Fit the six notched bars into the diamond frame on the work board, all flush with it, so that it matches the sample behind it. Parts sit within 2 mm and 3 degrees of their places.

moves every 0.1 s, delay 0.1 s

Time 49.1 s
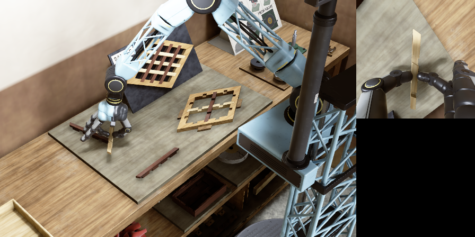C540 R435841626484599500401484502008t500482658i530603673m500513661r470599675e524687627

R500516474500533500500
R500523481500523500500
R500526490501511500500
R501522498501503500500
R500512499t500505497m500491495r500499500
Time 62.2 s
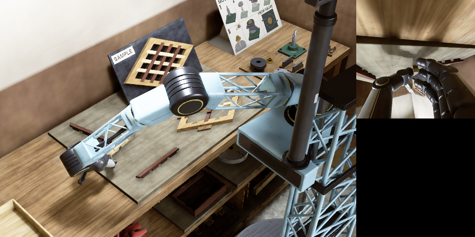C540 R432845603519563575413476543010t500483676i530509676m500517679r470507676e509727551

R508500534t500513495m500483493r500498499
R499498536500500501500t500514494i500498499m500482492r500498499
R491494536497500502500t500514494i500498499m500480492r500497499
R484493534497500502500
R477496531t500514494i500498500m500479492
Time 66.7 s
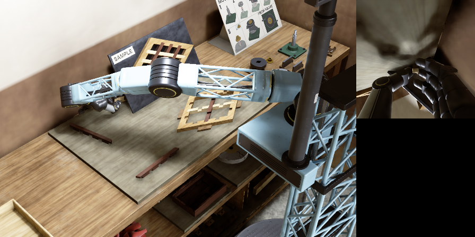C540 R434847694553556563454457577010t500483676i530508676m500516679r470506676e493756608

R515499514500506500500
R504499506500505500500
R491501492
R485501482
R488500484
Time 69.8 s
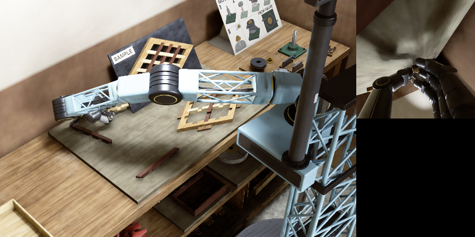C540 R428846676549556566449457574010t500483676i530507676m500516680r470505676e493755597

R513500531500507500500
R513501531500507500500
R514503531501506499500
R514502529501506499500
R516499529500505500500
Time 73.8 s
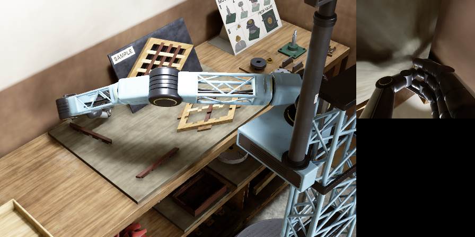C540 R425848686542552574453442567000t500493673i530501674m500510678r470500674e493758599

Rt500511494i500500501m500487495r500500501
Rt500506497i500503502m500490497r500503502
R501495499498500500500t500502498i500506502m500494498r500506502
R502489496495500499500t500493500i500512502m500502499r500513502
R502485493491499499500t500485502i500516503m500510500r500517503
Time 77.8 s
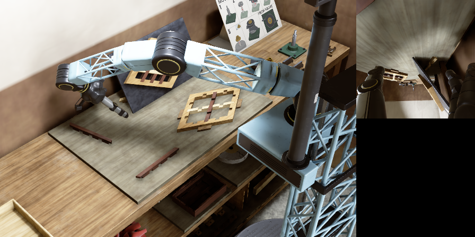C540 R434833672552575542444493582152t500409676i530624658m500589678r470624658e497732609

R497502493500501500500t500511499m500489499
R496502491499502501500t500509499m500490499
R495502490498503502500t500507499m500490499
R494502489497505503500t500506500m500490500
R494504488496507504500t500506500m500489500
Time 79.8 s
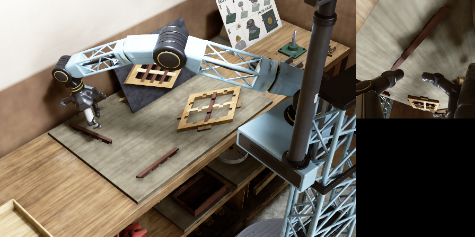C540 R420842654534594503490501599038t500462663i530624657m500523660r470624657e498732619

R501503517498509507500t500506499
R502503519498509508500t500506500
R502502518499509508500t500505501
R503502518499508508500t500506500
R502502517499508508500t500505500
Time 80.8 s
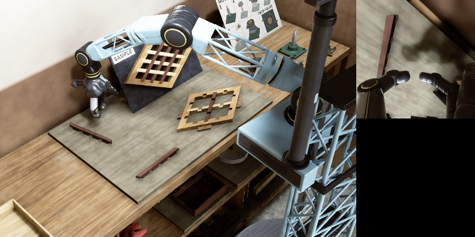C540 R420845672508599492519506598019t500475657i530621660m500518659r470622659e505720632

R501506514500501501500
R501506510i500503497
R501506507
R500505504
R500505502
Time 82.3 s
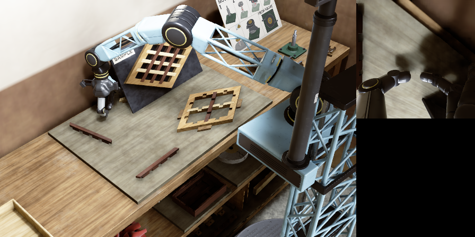C540 R426854683506599492521507598020t500477658i530625657m500520660r470624657e506724639

R505501490
R503499485
R502499484
R502499484
R503500485
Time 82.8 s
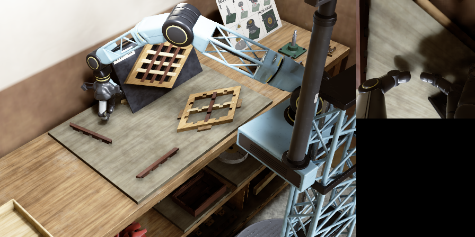C540 R427855677506600492521507598020t500477658i530625657m500520660r470625657e507720636

R503500485
R501499485
R496495489
R492491494
R493493498
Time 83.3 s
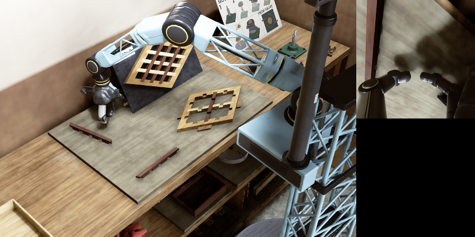C540 R427854670506599492521506598020t500477658i530625657m500520660r470625657e507717632

R497497499
hold
hold
R495495496t500498500m500502500
R489491491500499500500
R481487483502496497500m500502500
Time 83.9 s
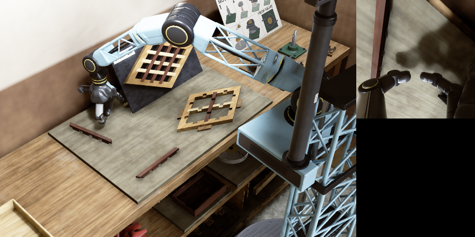C540 R425851669506599492521507598021t500477658i530625657m500521660r470625657e506717631

R478487480505493493500
R490490493509487488500
R508494512513481483500
R520496525515479482500
R522498526517479482500
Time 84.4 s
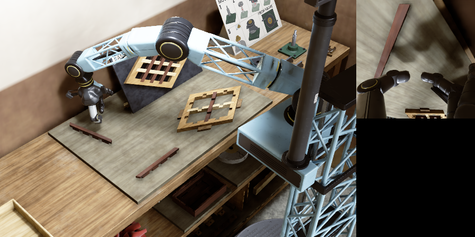C540 R422846668524597509499491600024t500475658i530625657m500522660r470625657e501726622

R522500525518478482500
R522501525519478483500
R524502527518481486500
R525503527515485490500
R521505523509491494500
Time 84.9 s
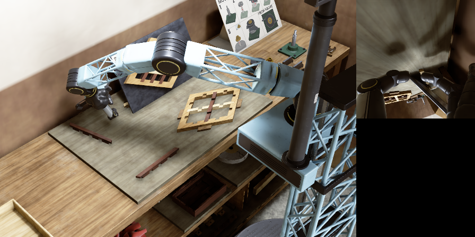C540 R433847681538580547460468586024t500475658i530625657m500522660r470625657e497731608

R515507517
R508506509
hold
hold
hold
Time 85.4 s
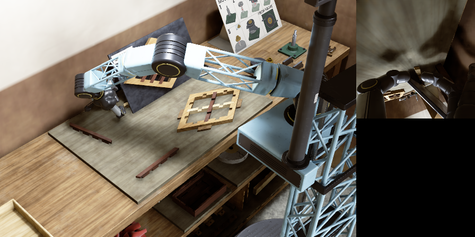C540 R438849687538576553455465582024t500475658i530625657m500522660r470625657e497732605

R501504504t500499500m500501500
R503508506m500502500
R505510508500501500500
R506509509
R507508510500501501500
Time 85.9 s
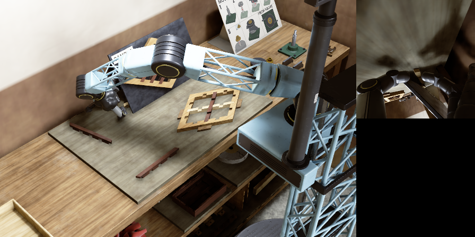C540 R439851689538576553455465582026t500475657i530625657m500524660r470625657e497733606

R508506510
R507503508
R506502506
R503501504500501500500
hold
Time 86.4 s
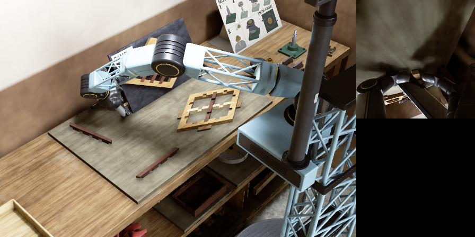C540 R443854694538576553456465583026t500475658i530625657m500524660r470625657e497734608

hold
Rt500502500m500498500
Rt500505500m500495500
hold
Rm500495500
Rt500503500m500495500
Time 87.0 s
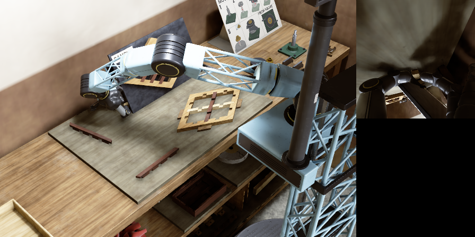C540 R443854694539576552457465583018t500478657i530625657m500520660r470625657e497734609

Rm500495500
Rt500503500m500495500
Rt500504500m500495500
Rt500501500m500499500
Rt500501499i500498501m500496498r500499501
Rt500503497i500493506m500492495r500494505
Rt500505496i500493506m500490494r500493506
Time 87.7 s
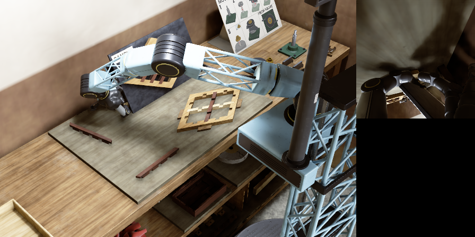C540 R443854694539576552457465583011t500481658i530623658m500515661r470624657e497734609

Ri500492506r500492506
Rt500506497i500492506m500490495r500492506
Ri500492506r500492506
Ri500492505r500492505
Ri500492505r500492505
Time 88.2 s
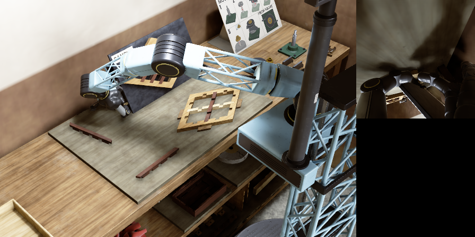C540 R443854694539576552457465583011t500480658i530612667m500514660r470612666e497734609

R500500499499499500500i500492505r500492505
R497500493499498501500i500492505r500492505
R493499486498496502500i500492504r500492505
R491499480496493504500i500493504r500491504
R491498479495490505500
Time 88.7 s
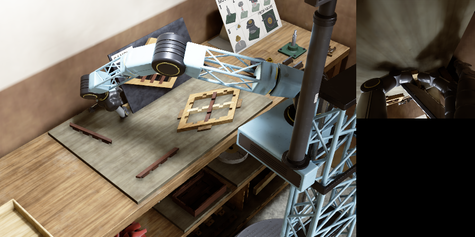C540 R441854690535578552454466582010t500480658i530600674m500514660r470601674e497732607

R491498479494488506500i500496502m500491496r500495502
R491498480493487506500
R491499480492487506500t500504499i500499500m500496499
R491499481492487505500t500504499i500499500m500496499
R493499484494490504500t500500502i500530480m500502504r500530481
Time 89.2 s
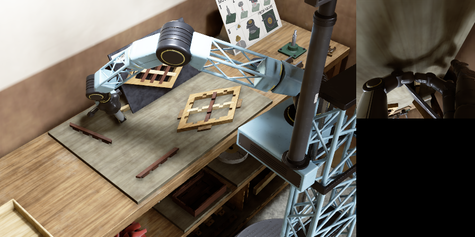C540 R436854679516586548440470574000t500486656i530595676m500506656r470594676e501719604

R496499492496495502500t500503502m500501504
R499500498t500504502i500525483
Rt500505500
Rt500502499i500502499m500498499r500502498
Rt500502498i500496504m500496498r500496503
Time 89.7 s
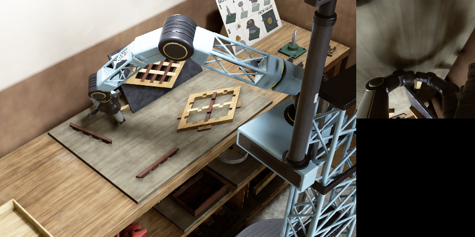C540 R434854676511589545436472571000t500488659i530624657m500508661r470624658e503715605

R500497500502501498500t500500498i500496503m500498498r500497503
R498494499506501495500t500494499i500498501m500507499r500500501
R498494500508502493500t500488501i500502498m500514500r500503498
R499495501509502491500t500488502i500505496m500515501
R501496505510503490500t500491500i500505496r500502498
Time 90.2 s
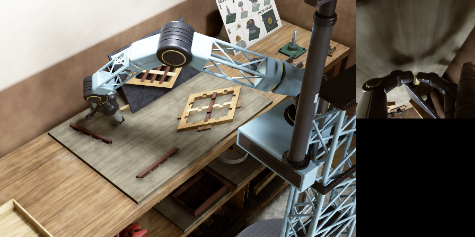C540 R433852676518584551435471570011t500481658i530619662m500516660r470623659e502718602

R501498505510502490500i500505496
R500499505510502490500t500498499
R501500506509502490500i500502498
R501500506509503490500i500502498
R501500506509503490500
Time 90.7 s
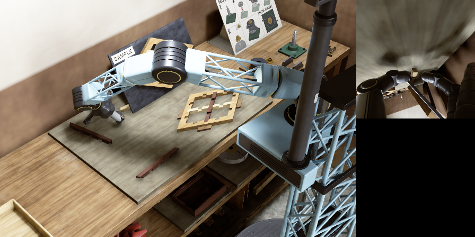C540 R434851679532572562433471568025t500475658i530623659m500523661r470625657e497732596

R502500506509502490500i500503497
R503500508508502491500
R502500506505501494500
hold
hold
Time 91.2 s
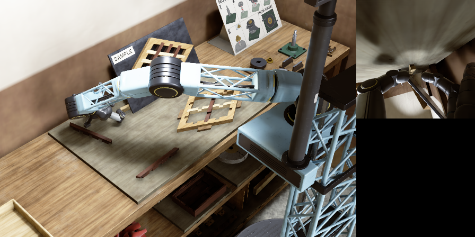C540 R435850683544557569431472567025t500474658i530622659m500523661r470625657e494747596

R501499500
hold
R502501502498499502500
R503502503495498506500
R504502504492497509500
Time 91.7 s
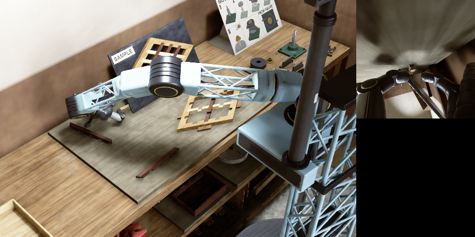C540 R436851683543559569431472567025t500474658i530622659m500523661r470625657e494746596

R505503504491497510500
R505503504490497510500
R505503503490497510500
R505501504490497509500
R505502504490497509500
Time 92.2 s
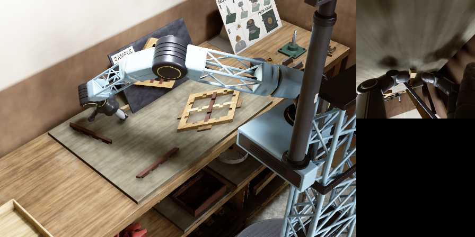C540 R437852685530573561432471568025t500474658i530622659m500523661r470625657e497730599

R506502506491497508500
R509503507493498506500
R509504507495499504500
R508503506
R505502504
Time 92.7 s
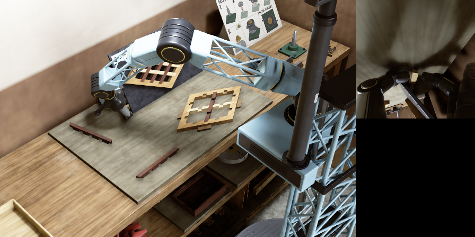C540 R441854688518584551433472568025t500474658i530622659m500523661r470625657e502719607

hold
hold
Rt500503500i500503498m500497500
Rt500505500m500494500
Rt500505500
Rt500504500m500494500
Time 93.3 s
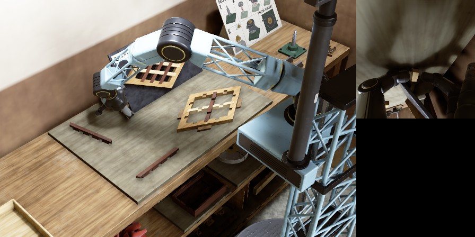C540 R441855688518584551433473569021t500476658i530623658m500521661r470625657e502718608

Rt500503500m500494500
Rt500503500m500494500
Rt500504500m500494500
Rt500504499m500500499
Rt500501498i500499501m500496497r500499501
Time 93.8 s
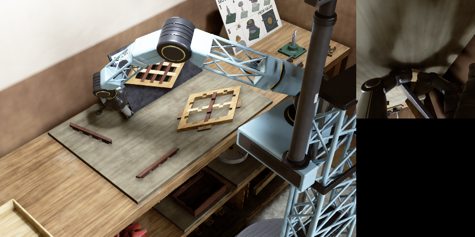C540 R441854688518584551433473569010t500481659i530625657m500514662r470625657e502718608

Rt500502498i500495505m500494496r500495504
Ri500493506r500493506
Rt500503498i500493506m500493497r500493506
Rt500504498i500494505m500493497r500492506
Ri500493505m500492497r500492506
Rt500505497i500493505m500491496r500492506
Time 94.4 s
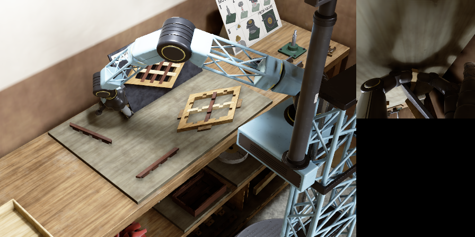C540 R441855688518584551433473569009t500481658i530618663m500513660r470618663e502718608

R499500499r500492505
R493500494t500506497i500493505m500490495r500493505
R487500488500499499500i500492505r500494504
R481500482r500494503
R479500479500498500500t500505497m500491496r500497502
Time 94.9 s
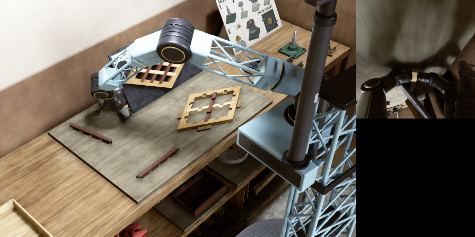C540 R439854686518584551432473568009t500481658i530607670m500513660r470606671e501719607

R479500477500496500500i500496502r500498501
R481500476501494500500t500506497i500496502r500497501
R482500474501493500500t500504498i500496502m500494497r500498501
R484500473500494500500t500503498m500496498r500499500
R484501473500494500500m500495497r500498501
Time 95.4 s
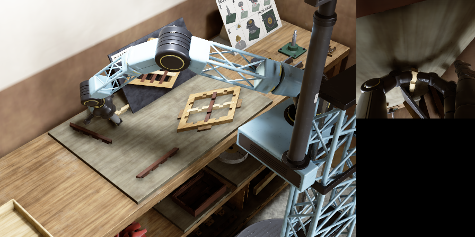C540 R429854674514584553427473563008t500481658i530600674m500512660r470600674e500722600

R485501475500494500500t500504498i500498501m500494497
R487501478500495500500t500504498m500492496r500497501
R490502483t500503498m500494497r500499501
R495502491t500501500i500501500m500499500r500501500
Rt500499500m500501500r500502499
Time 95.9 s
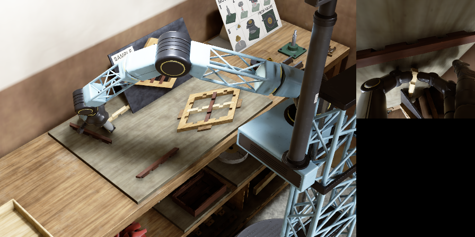C540 R421854662510584554422473556008t500481658i530598675m500513661r470598675e500724594

hold
R501501500t500498500m500501500
Rt500498500
Rt500495500m500503499
Ri500510494m500507499r500511494
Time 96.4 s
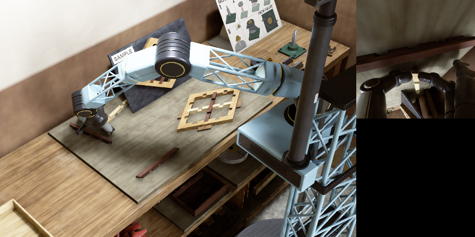C540 R421855661510584554422473556012t500480658i530600675m500515661r470600674e500724594

Rt500497500i500517489m500507499r500516490
Rt500500501i500517488m500504500r500516489
Rt500501500i500515489m500501500r500513490
Ri500510492m500499500r500511492
Ri500507494r500508494
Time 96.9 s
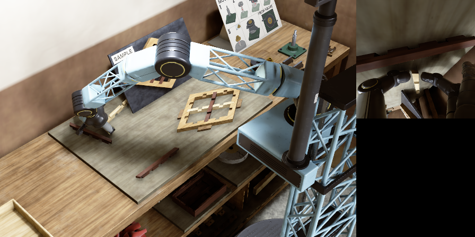C540 R421855661510584554422473556022t500477658i530617663m500522660r470616664e500724594

hold
Ri500501499
R500497500i500504496
R501490501
R503482503497498502500i500504496r500500499
